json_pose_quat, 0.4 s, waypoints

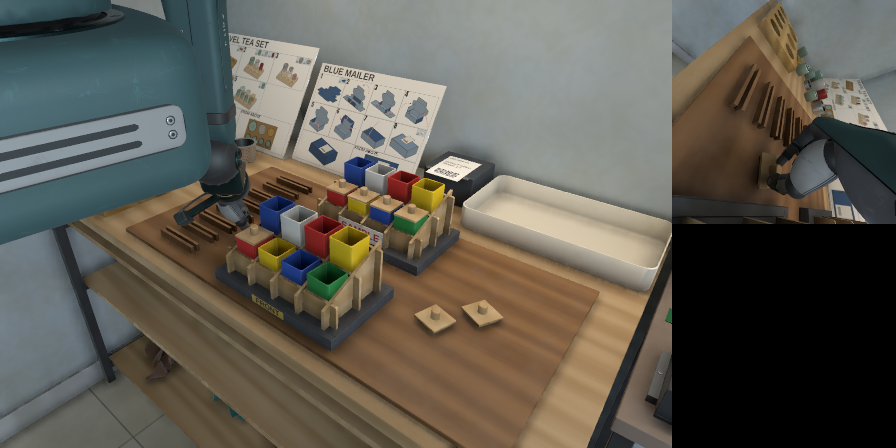R 400 343 37, 35 -12 -93, 30 95 0, 6, tips 15 31 124, 15 61 126, 6 43 74. Base. Camera 19 -326 498, 57 64 -51, 75 -67 0
{"arm": {"position": [0.400, 0.343, 0.037], "rotation": [0.187, 0.150, 0.970, -0.031], "gripper": 0.006, "thumb": [0.015, 0.031, 0.124], "index": [0.015, 0.061, 0.126], "middle": [0.006, 0.043, 0.074]}, "base": [0.000, 0.000, 0.000]}

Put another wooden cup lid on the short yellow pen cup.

{"arm": {"gripper": 0.000, "thumb": [0.016, 0.037, 0.123], "index": [0.017, 0.052, 0.124], "middle": [0.006, 0.043, 0.073]}}
